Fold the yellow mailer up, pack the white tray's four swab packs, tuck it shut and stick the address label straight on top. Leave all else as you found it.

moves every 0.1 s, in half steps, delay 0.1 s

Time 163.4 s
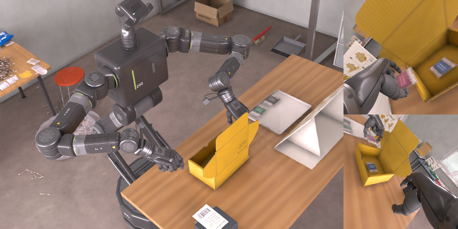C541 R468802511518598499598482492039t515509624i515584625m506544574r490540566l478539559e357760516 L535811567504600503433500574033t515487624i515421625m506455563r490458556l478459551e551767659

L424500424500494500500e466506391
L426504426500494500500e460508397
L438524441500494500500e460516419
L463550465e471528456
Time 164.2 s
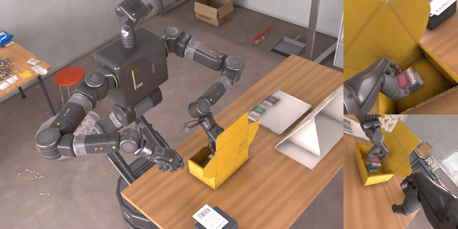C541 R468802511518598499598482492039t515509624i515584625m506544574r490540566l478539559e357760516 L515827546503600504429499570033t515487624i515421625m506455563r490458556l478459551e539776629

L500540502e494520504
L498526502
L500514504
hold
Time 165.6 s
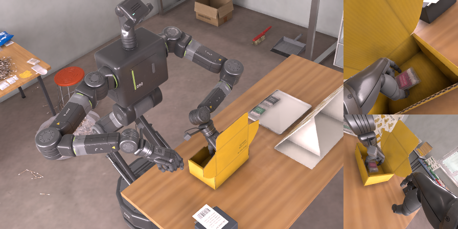C541 R468802511518598499598482492039t515509624i515584625m506544574r490540566l478539559e357760516 L515836546503600504429500570038t515490625i515418625m506455563r490458556l478459551e538781630

Lt500514500i500486500r500501506l501502505
Lt500516499i500485499m500500506r500501504
Li500489499m500500506
Lr500500502l500500502
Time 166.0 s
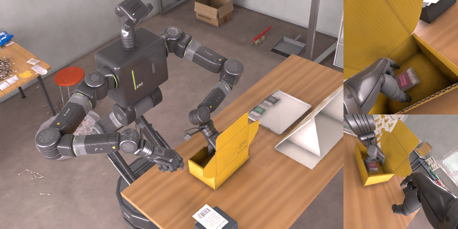C541 R468802511518598499598482492039t515509624i515584625m506544574r490540566l478539559e357760516 L515836546503600504429500570064t515507624i515400625m506456570r490460562l479461556e538781630

Li500499500
Lr500500502l500500502
Lr500500502
Lr500500502l500500502
L500490502r500500502
L500452502
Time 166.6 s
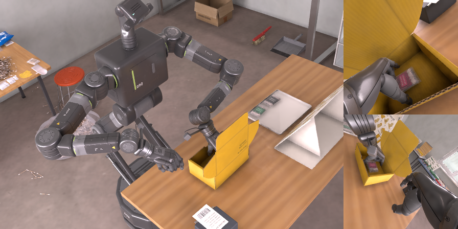C541 R468802511518598499598482492039t515509624i515584625m506544574r490540566l478539559e357760516 L515836546503600504429500571068t515510624i515397625m506456574r490460565l478461559e538781630

L502412502
L504394506l501500500e515446493
L507396513500504500500e518444503
L521426538500516498500e531458539
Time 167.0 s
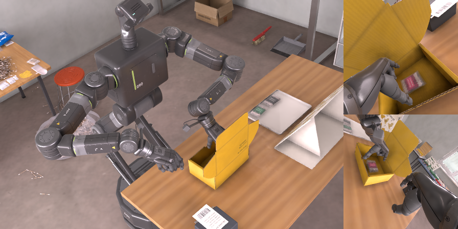C541 R468802510518598499598482492039t515509624i515584625m506544574r490540566l478539559e357760516 L515821547503600503429500570068t515510624i515397625m506456574r490460566l478461560e540774629

L539456567500528494500
L548486584501532492500
L549496588498534494500
L547502586500536494500
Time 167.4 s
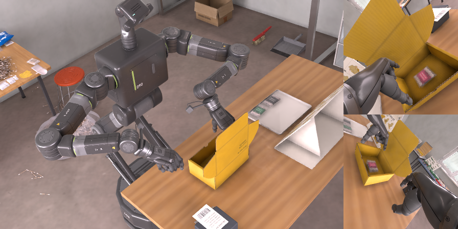C541 R468802511518598499598482492039t515509624i515584625m506544574r490540566l478539559e357760516 L523810558508600502442503581068t515510624i515397625m506456574r490460566l479461559e548768644

L549502586500536494500e516484630
L549504586501536492500e507480635
L551506586499536492500e495478634
L552508584498536494500
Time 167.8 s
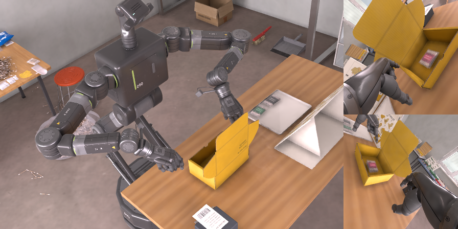C541 R468802510518598499598482492039t515509624i515584625m506544574r490540566l478539559e357760516 L533811576514599499466505594068t515510624i515397625m506456574r490460566l479461559e552765672

L556508581498536494500
L558514579500536494500
L560518577501536492500
L560520577501536492500
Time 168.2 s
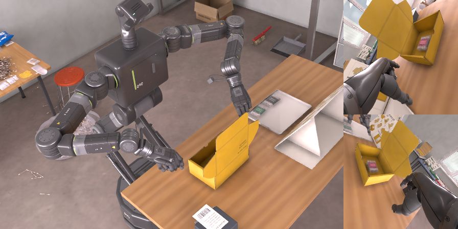C541 R468802511518598499598482492039t515509624i515584625m506544574r490540566l478539559e357760516 L545813593518598495492507599068t515510624i515397625m506456574r490460566l479461559e547761697

L562520577499536492500
L562520577499538492500
L560520575501538492500
L560518575501536492500
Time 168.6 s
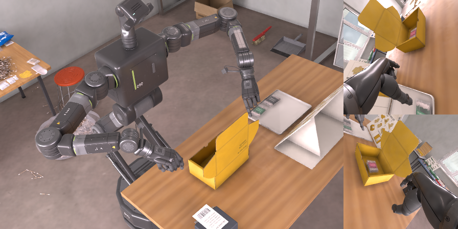C541 R468802511518598499598482492039t515509624i515584625m506544574r490540566l478539559e357760516 L558818609521597489519507598068t515510624i515397625m506456574r490460566l479461559e540758712

L560518573498536494500
L560520575498538494500
L558520575501538492500
L560518573501538490500
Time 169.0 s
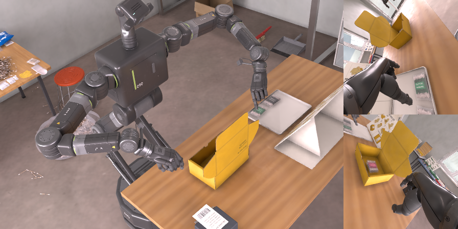C541 R468802511518598499598482492039t515509624i515584625m506544574r490540566l478539559e357760516 L572822625522596483544506590068t515510624i515397625m506456574r490460566l479461559e536757717

L560518573499538492500
L560518573499536492500
L557518569501534492500
L535510543502522494500
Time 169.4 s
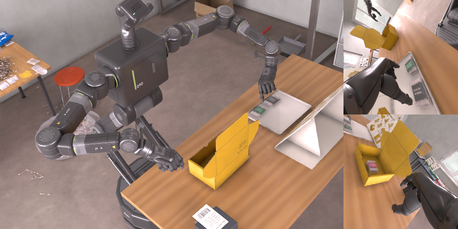C541 R468802511518598499598482492039t515509624i515584625m506544574r490540566l478539559e357760516 L585826641522594475567504574068t515510624i515397625m506456574r490460566l479461559e537758716

L509502513
hold
L498498500500500500500
hold
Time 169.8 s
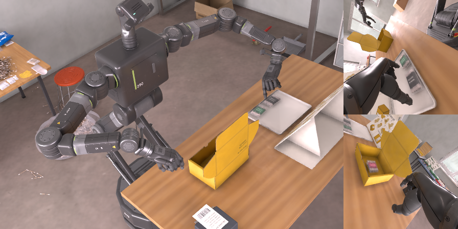C541 R468802511518598499598482492039t515509624i515584625m506544574r490540566l478539559e357760516 L589828647522594474574502568068t515510624i515397625m506456574r490460566l479461559e539760713

hold
L498498498
hold
L498498496
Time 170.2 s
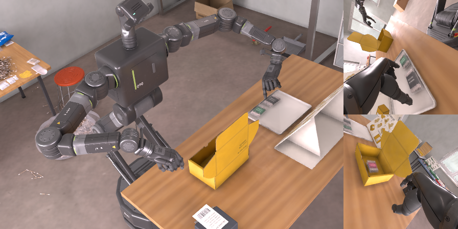C541 R468802511518598499598482492039t515509624i515584625m506544574r490540566l478539559e357760516 L589828647522594474574502568068t515510624i515397625m506456574r490460566l479461559e539760713

L498498496
hold
L498498498
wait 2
L498522500e504498494
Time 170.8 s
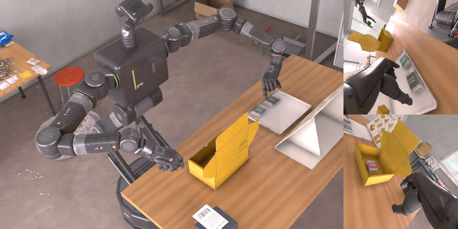C541 R468802511518598499598482492039t515509624i515584625m506544574r490540566l478539559e357760516 L589828646522594474574502568068t515510624i515397625m506456574r490460566l479461559e539760713

L498546500
L498550498
L498542500
L502526504
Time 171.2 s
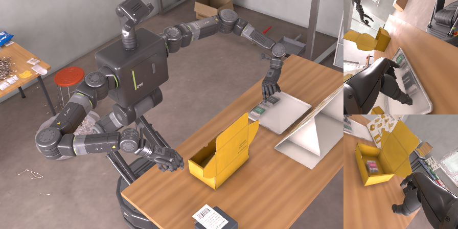C541 R468802511518598499598482492039t515509624i515584625m506544574r490540566l478539559e357761516 L589836646522594474574502568068t515510624i515397625m506456574r490460566l479461559e540761711

L504512506
L504512504i502502501
L502514502i503504502
L502514502
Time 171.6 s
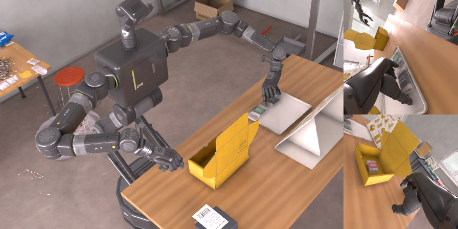C541 R467802511518598498598482492039t515509624i515584625m506544574r490540566l478539559e357761516 L590839646521594472574503568070t515510624i513393623m506456574r490460566l479461559e541763710

Li504507503
L500512500i504508503
Li505509504
Lt501495501i504507503
